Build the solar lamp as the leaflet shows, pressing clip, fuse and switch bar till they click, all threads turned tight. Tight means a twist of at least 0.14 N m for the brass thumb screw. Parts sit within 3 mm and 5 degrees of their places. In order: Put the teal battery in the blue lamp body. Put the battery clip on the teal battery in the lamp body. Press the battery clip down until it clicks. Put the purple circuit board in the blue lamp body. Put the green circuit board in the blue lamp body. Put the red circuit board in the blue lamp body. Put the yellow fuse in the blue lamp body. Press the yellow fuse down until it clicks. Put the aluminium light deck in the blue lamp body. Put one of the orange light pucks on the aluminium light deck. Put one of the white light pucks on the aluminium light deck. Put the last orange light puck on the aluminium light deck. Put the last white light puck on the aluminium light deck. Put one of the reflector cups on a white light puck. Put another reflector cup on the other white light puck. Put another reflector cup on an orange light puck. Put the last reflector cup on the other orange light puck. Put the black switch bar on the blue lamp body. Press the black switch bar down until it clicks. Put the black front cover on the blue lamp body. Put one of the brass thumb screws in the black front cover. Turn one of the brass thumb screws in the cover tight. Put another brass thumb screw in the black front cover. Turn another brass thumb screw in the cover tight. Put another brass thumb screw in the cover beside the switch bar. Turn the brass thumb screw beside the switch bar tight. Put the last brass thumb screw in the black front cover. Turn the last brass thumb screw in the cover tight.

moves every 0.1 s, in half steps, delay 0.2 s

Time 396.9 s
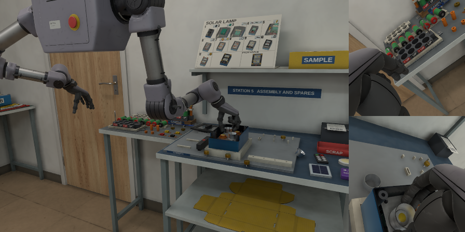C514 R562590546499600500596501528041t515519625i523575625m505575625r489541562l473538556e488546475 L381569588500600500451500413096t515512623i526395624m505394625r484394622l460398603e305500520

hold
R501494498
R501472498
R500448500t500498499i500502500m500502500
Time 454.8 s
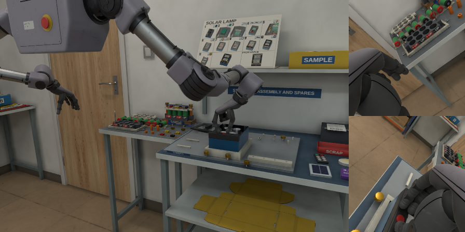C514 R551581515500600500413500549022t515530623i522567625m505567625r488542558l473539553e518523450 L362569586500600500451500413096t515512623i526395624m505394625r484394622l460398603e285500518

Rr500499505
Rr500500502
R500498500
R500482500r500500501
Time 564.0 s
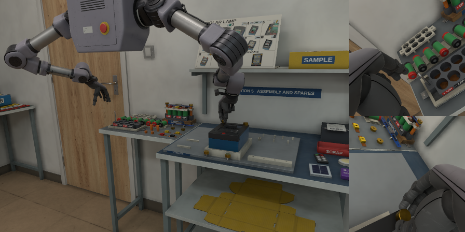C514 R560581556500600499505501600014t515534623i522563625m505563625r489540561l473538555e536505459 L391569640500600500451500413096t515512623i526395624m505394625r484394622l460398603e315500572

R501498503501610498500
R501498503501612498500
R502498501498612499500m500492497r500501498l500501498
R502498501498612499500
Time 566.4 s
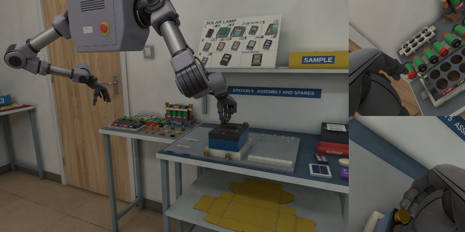C514 R560582556501600499542500591026t514526625i522567625m505568625r489540565l473537559e527513459 L392569640500600500451500413096t515512623i526395624m505394625r484394622l460398603e315499572

R502500501501406503500
R502500501501410503500
R500498500501408503500
R499496502501400503500
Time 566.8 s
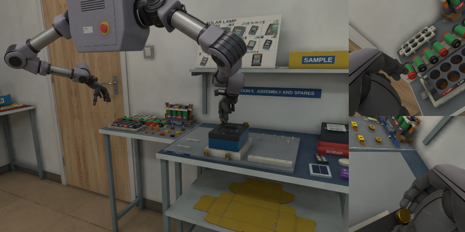C514 R560582556501600499476501597026t515526625i522567625m505568625r489540566l473537559e547498464 L392569640500600500451500413096t515512623i526395624m505394625r484394622l460398603e315500572

R498496504501394503500
R496496505501398503500
R496496503501434503500
R499498502
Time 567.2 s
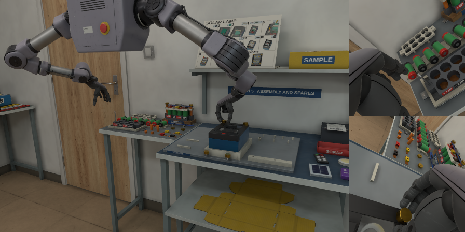C514 R560582556501600500419500559026t515526625i522568625m505568625r489540566l473537559e546513478 L391569640500600500451500413096t515512623i526395624m505394625r484394622l460398603e315500572

hold
hold
R500500500500456500500t500504500i500498500m500498500
R502500501500420500500t500507500i500495500m500495500
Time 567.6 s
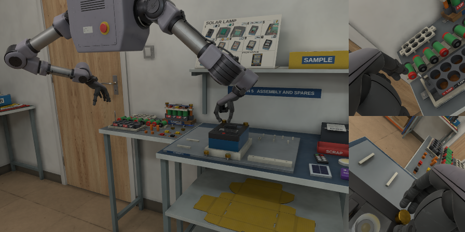C514 R560581556500600500409500542026t515526625i522568625m505568625r489540566l473537559e545517481 L392569640500600500451500413096t515512623i526395624m505394625r484394622l460398603e315500572

R499498506500434500500m500495500
R498498504498480499500t500506500i500495500m500495500
R500500496498538499500t500501499i500499500m500495500
R500502496500582500500m500495500
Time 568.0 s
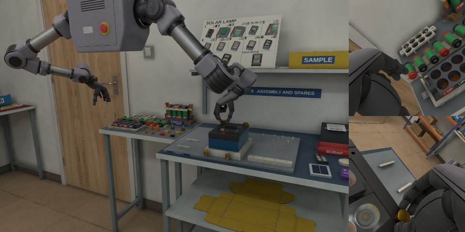C514 R560581557500600501400500505018t515531625i522564625m505563625r489540566l473537559e541526493 L391569640500600500451500413096t515512623i526395624m505394625r484394622l460398603e315500572

R500500496500604500500t502508498i500497499m500498499
R499500497502610501500t502514496i499494498m500495497r500501498l500501498
R499500497502608501500t503520494i499491497m500491495r500500497l500500497
R499500497502602501500i499491497m500490495
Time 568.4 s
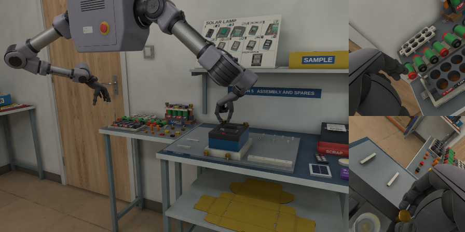C514 R560581556501600499418501557016t514532624i522563625m505562626r489540566l473537559e547509474 L391569640500600500451500413096t515512623i526395624m505394625r484394622l460398603e315499572

R498500499502598501500i499490497r500500497l500500498
R497498501503594499500r500500497l500500498
R496498503503590499500l500500498
R496498503503594499500t502517495r500500497l500500498
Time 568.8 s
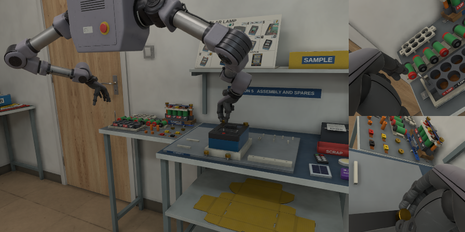C514 R560582556500600499476501597014t515534624i522563625m505563626r489540562l473538556e545498463 L391569640500600500451500413096t515512623i526395624m505394625r484394622l460398603e315499572

R498498504503602499500
R499498502501608498500r500501497l500501498
R499498502501614498500
R501498503501612498500
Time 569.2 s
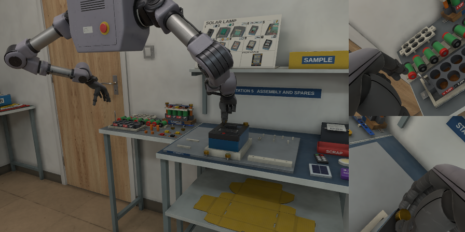C514 R560581556499600500542501591014t514534625i522563625m505562625r489540559l473538554e520518460 L392569640500600500451500413096t515512623i526395624m505394625r484394622l460398603e315500572

R501498503499610497500t502517494r500501498l500501498
R501498503499612497500
R501498503498612499500
R502498501498614499500
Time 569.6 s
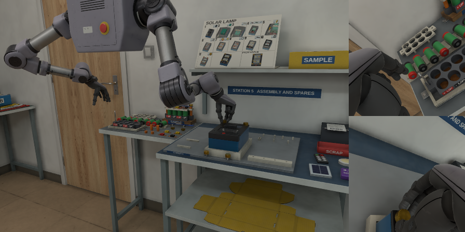C514 R559582557500600500594500535014t514534625i522563625m505562625r488541557l473539552e492540481 L391569640500600500451500413096t515512623i526395624m505394625r484394622l460398603e315500572

R502498501498610499500t501512496i499493498m500493497r500501500l500501500
R502498501498610499500t500504499i500498499m500498499r500501500l500501500
R502498501498600499500t500499500i500501500m500501500r500499500l500500501
R500498500498562499500r500499500l500499500
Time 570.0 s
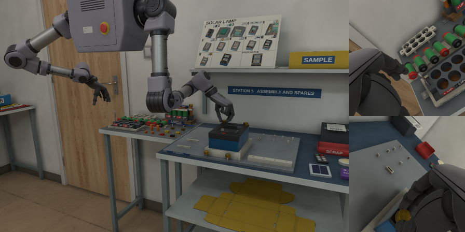C514 R560582557500600501591500458014t514533625i522563625m505562625r488542556l472540551e488547506 L391569640500600500451500413096t515512623i526395624m505394625r484394622l460398603e315500572

R499500497498514499500t501500500i500501500m500501500
R499502497499456502500t501500500i500501500
R499502497499414502500t500497500i500504500m500503500
R499500497500392500500t500493500i501506500m500506500r500499503l500499503
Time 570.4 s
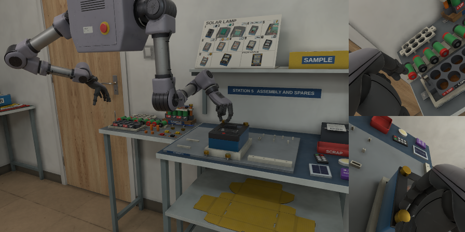C514 R560581557500600500573500431018t514531625i522564625m505564625r488542556l472539551e489547511 L392569640500600500451500413096t515512623i526395624m505394625r484394622l460398603e315500572

R499498497501388498500t500493499i500504500m500504500r500499505l500499504
R500498500501388498500t501497500i500501500r500499508l500498505
R500498500501388498500r500499506l500499505
R501498498502388501500i500498500r500500505l500500504
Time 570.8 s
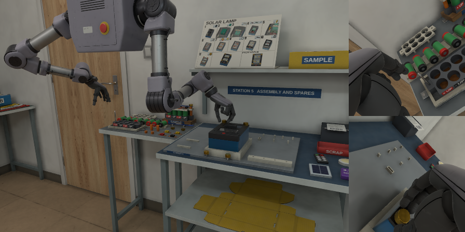C514 R560582557500600499600500498029t514525624i522570625m505569626r489540560l473538554e488543489 L391569640500600500451500413096t515512623i526395624m505394625r484394622l460398603e315499572

R499498497502386501500i500499500l500500503
R501498498502388501500
R497500501502388501500l500500501
R499498502503388504500
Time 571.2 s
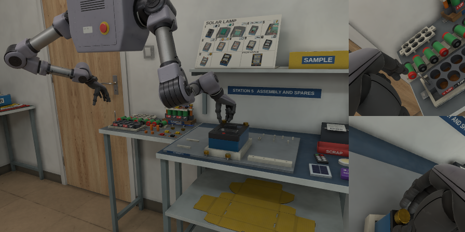C514 R560582556501600499573500568028t515526625i522568625m505568626r489540565l473537559e511526464 L392569640500600500451500413096t515512623i526395624m505394625r484394622l460398603e315499572

R500498500503392504500
R503498499502398501500
R500500500502408501500
R500500500499408502500
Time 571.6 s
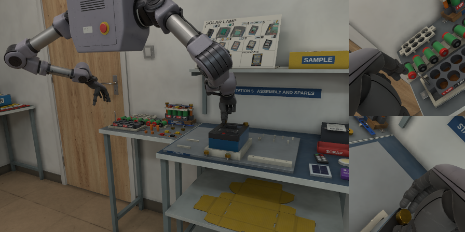C514 R560582556501600499505501600028t515526625i522568625m505568626r489540566l473537559e541502460 L392569640500600500451500413096t515512623i526395624m505394625r484394622l460398603e315499572

R502498501499404502500
R500496504501396503500
R498496504503392504500
R498496504501388503500t500504500i500497500m500497500
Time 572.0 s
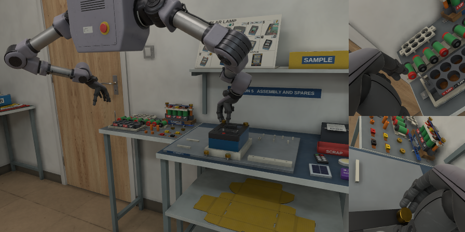C514 R561582556501600499443502582028t515526625i522568625m505569626r489540566l473537559e548504470 L392569640500600500451500413096t515512623i526395624m505394625r484394622l460398603e315500572

R498498504499388502500t500507500i500495500m500494500
R498498504499406502500
R498498504499444502500t500506500i500495500m500494500
R500498500497494501500t500501500i500495500m500494500
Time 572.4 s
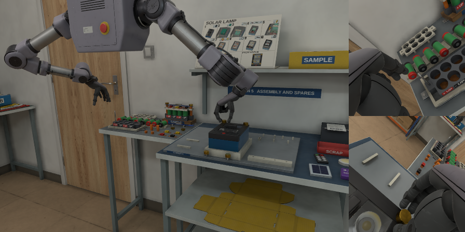C514 R560582556500600501402500520020t515530625i522565625m505565626r489540566l473537559e542524490 L392569640500600500451500413096t515512623i526395624m505394625r484394622l460398603e315500572

R501500498498552499500t500501499i500499500m500494500
R499500497500592500500t500508498i500497499m500497499
R500500496500608500500t501516495i500495498m500496497r500500498l500500498
R501500498500610500500t503521493i499491497m500493495r500500497
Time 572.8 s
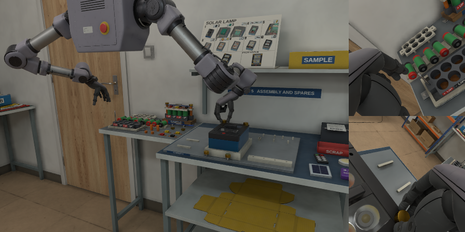C514 R560581557500600500404500528017t515530625i522562626m505560627r489540566l473537559e544518483 L391569640500600500451500413096t515512623i526395624m505394625r484394622l460398603e315499572

R500500500501608498500m500490495l500500497
R498500499503604499500t503517494r500500497
R498500499504596500500i499490497r500500497l500500498
R497498501504590500500l500500498
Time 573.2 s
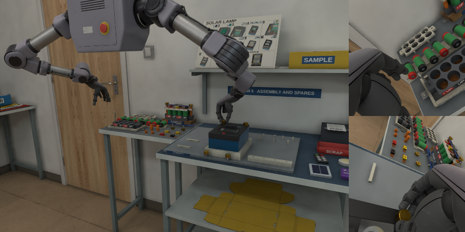C514 R560582556501600498451502587014t515534624i522563626m505562626r489540563l473537557e548499466 L391569640500600500451500413096t515512623i526395624m505394625r484394622l460398603e315499572

R497498501503592499500r500500497l500500498
R497498501501600498500
R499498502501606498500t503517495r500501497l500501498
R499498502501610498500
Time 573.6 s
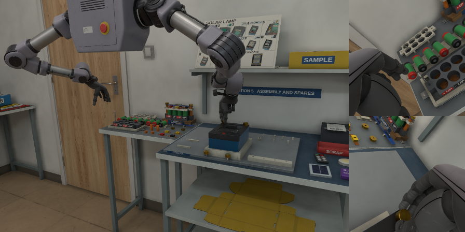C514 R560582556500600499513501599014t515533624i522563626m505562626r489540559l473537555e532508459 L391569640500600500451500413096t515512623i526395624m505394625r484394622l460398603e315500572

R499498502501586498500
R499498502501546498500r500501499l500501498
hold
hold
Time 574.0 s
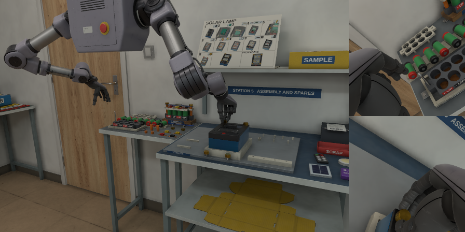C514 R560582557500600500571500570014t515533625i522562625m505562626r488541557l473538553e508528465 L391569640500600500451500413096t515512623i526395624m505394625r484394622l460398603e315500572

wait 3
R500496500
hold
hold
R502496501500544500500
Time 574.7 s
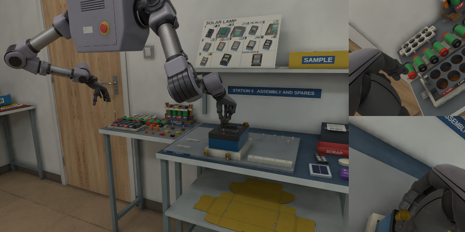C514 R560582557500600500573500569014t515533625i522562626m505562626r488542557l472539551e508528465 L391569640500600500451500413096t515512623i526395624m505394625r484394622l460398603e315500572

R502496501500588500500
R497500505500610500500
R501498503498612499500
R502496501498612499500
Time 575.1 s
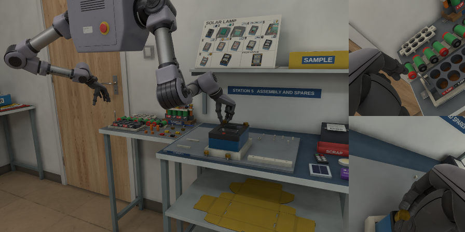C514 R560582557500600501596500528014t515533625i522562626m505561625r488542557l472539551e493539480 L391569640500600500451500413096t515512623i526395624m505394625r484394622l460398603e315500572

R502498501498610499500t502513496i499493498m500493497r500501499l500501500
R502498501498610499500t501505499i500497499m500498499r500501500
R502496501498604499500t500499500i500501500m500501500r500499500l500499500
R502496501498568499500r500499501l500499500
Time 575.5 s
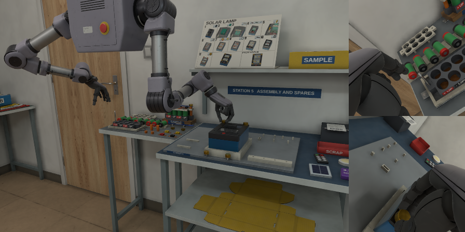C514 R560582557500600501587500451015t515532625i522563626m505561625r488543556l472540551e487547506 L391569640500600500451500413096t515512623i526395624m505394625r484394622l460398603e315500572

R500498500497522501500t500499500i500501500
R499502497499462502500i500501500m500500499
R499502497499416502500t500497500i500503500m500503500
R499502497500394500500t500494500i501506500m500506500r500499502l500500502
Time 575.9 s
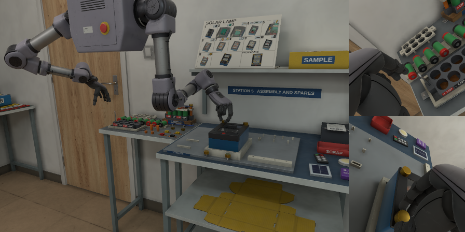C514 R560581557500600500576500435018t515531625i522564626m505563626r488542557l473539551e490547511 L392569640500600500451500413096t515512623i526395624m505394625r484394622l460398603e315500572

R501500498501390498500i500504500m500506500r500499505l500499505
R501498498501386498500i500501500m500502500r500498506l500499506
R501498498501388498500t500499500r500499506l500499505
R501500498502390501500m500499500r500499504l500500504
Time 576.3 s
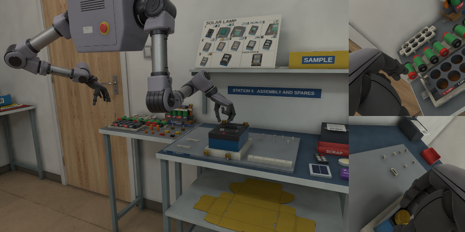C514 R560581557500600499600500506029t515525625i522569626m505569626r489541561l473538555e488543489 L391569640500600500451500413096t515512623i526395624m505394625r484394622l460398603e315499572

R500500500502386501500r500500503l500500502
R499498497502388501500
R499498497502388501500
R501498498501392503500
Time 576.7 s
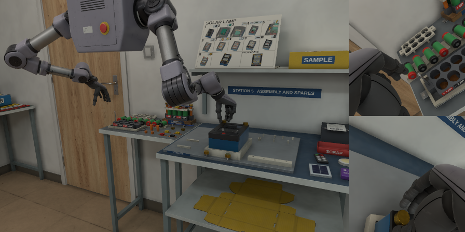C514 R560581557501600499566500575028t515525625i522568626m505568626r489540566l473538559e510526464 L392569640500600500451500413096t515512623i526395624m505394625r484394622l460398603e315499572

R502500501501392503500
R502500501501400503500
R503500499501408503500
R504500497499410502500
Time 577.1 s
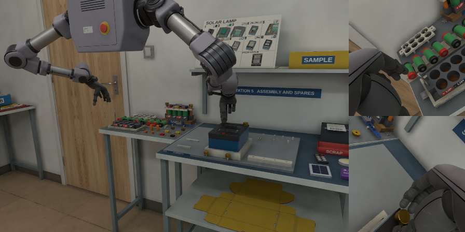C514 R560581557501600500498500600028t515525625i522568626m505568626r489540566l473538559e540502460 L392569640500600500451500413096t515512623i526395624m505394625r484394622l460398603e315499572

R502498501499408502500
R501496503501402503500
R498496504501396503500
R499498502499392502500t500505500i500497500m500497500
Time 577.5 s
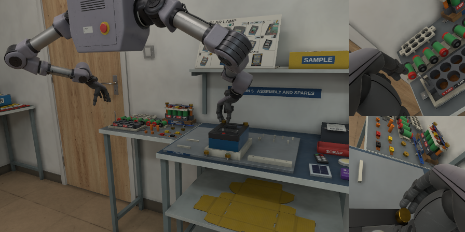C514 R560582556501600500438501578028t515525625i522568626m505568626r489540566l473538559e548503470 L392569640500600500451500413096t515512623i526395624m505394625r484394622l460398603e315500572

R501498503499390502500t500507500i499494500m500494500
R501498503499398502500t500507500i499494500
R501498503497434501500t500507499i499493499m500494499
R500498500496486500500t500502499i500498499m500494499
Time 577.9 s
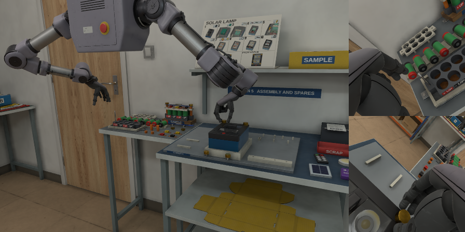C514 R560581557500600502401500515018t515531625i522564626m505563626r489540566l473538559e542523489 L391569640500600500451500413096t515512623i526395624m505394625r484394622l460398603e315500572

R502500496497544501500m500495500
R502500496498586499500t500504499i500497499m500501500
R500500496500606500500t501511498i499494499m500498499r500500499
R500500496500612500500t502517495i499491497m500494496r500500497l500500497
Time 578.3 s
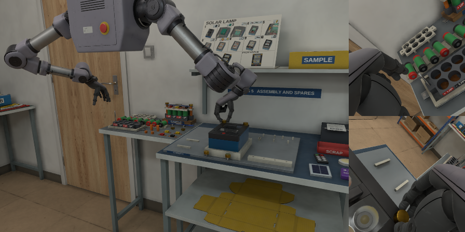C514 R560581557500600500406500533016t515531625i522563625m505561626r489540566l473538559e544520484 L391569640500600500451500413096t515512623i526395624m505394625r484394622l460398603e315500572

R499500497502606501500t503519494i499489497m500490496
R499500497502600501500m500490495r500500497
R498500499502594501500r500500497l500500498
R497500501502590501500i499488496l500500498
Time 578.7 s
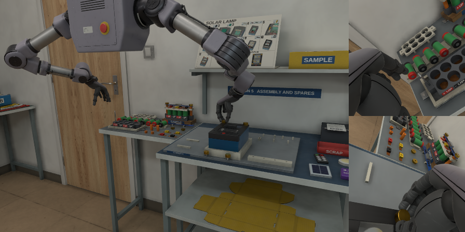C514 R560581556500600499454501589014t514533624i522563626m505561625r489540563l473538556e548499467 L392569640500600500451500413096t515512623i526395624m505394625r484394622l460398603e315499572

R497498501503592499500m500491496r500500497l500500498
R497498501503598499500
R497498501501604498500t504517494r500501497l500501498
R499498502501610498500
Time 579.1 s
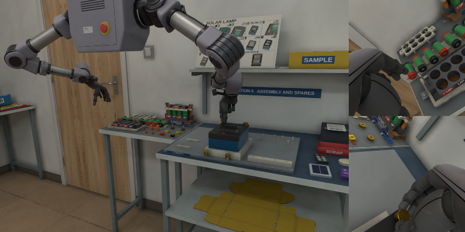C514 R560581556500600500516500599014t514533625i522562626m505561625r489540559l473538554e535506459 L392569640500600500451500413096t515512623i526395624m505394625r484394622l460398603e315500572

R499498502501612498500
R499498502501614498500r500501498l500501498
R501498503500614500500
R501498503498612499500
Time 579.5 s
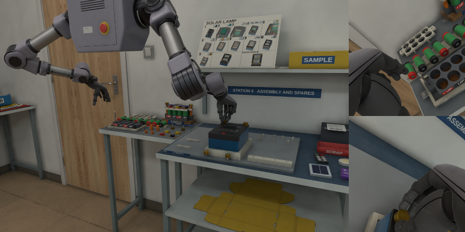C514 R560581557500600500581500559014t515533624i522562626m505560625r488541557l473539552e503531469 L391569640500600500451500413096t515512623i526395624m505394625r484394622l460398603e315500572

R501498503498614499500
R501498503498612499500
R501498503498612499500t502512497i499493498m500495498r500501500
R503498504498612499500t500503500i500498500m500499500r500501500
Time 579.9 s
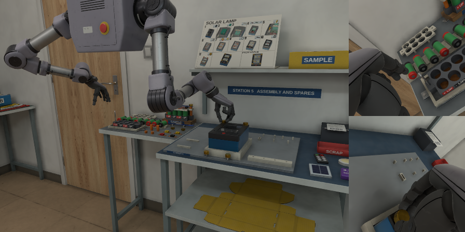C514 R560581557500600501599501485014t515532625i522562625m505560625r488542556l472540551e487545495 L391569640500600500451500413096t515512623i526395624m505394625r484394622l460398603e315500572

R503498504498600499500t500499500i500501500m500501500r500499500
R501498503498562499500r500499500
R500500500498510499500t501500499i500501499m500500499
R498500499499452502500t501499500i500502500m500500499
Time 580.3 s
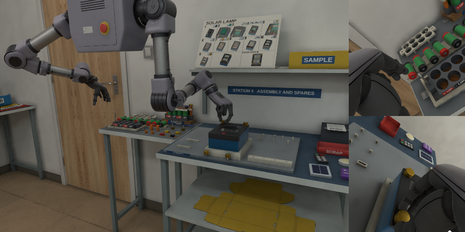C514 R560581557500600500570500429017t515530625i522563626m505562626r488542556l472540551e491547513 L392569640500600500451500413096t515512623i526395624m505394625r484394622l460398603e315500572

R498500499499410502500t501497500i500504500m500503499
R499500497500394500500t500495500i500505500m500506500r500499504l500499503
R501500498501388498500m500506500r500499505l501498505
R501500498501390498500i500501500m500503501r500499508l501498505
